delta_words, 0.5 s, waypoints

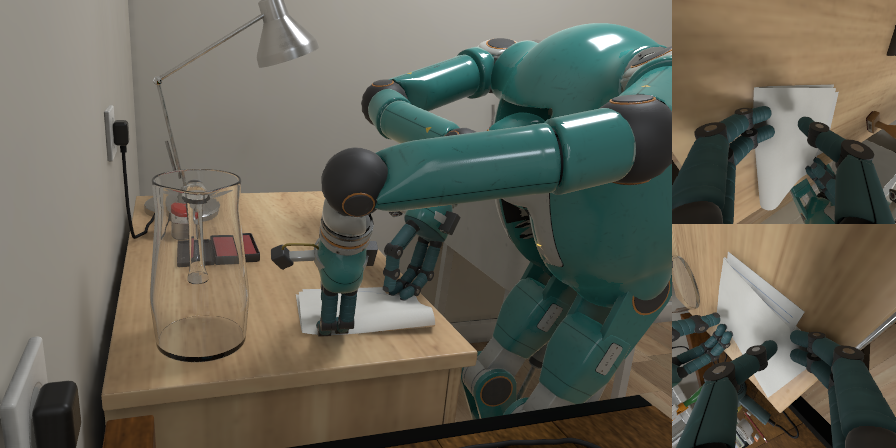R 108 349 791, -42 81 -40, 58 58 57, 13, tips 0 -16 146, 12 15 146, -12 14 146. L 8 346 695, -8 87 48, -13 -49 86, 27, tips 0 24 146, 12 -22 146, -12 -18 145. Camera 372, 1 31 95, 100 -5 0

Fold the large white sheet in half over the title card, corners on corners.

R down 1 open 3t500500499i500501500m500505502 L right 48 up 14 away 8 tipaway 0 open 7t500500500i500499501m500488503
